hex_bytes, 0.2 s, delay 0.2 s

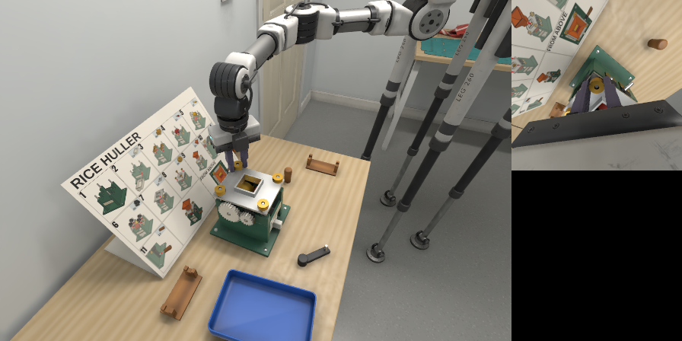R -58 458 498, 0 100 0, 90 0 44, 25. Base. Camera 614, -2 69 72, 100 2 0

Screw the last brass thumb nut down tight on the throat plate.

8007FF8007EC804D7BFFF800800800
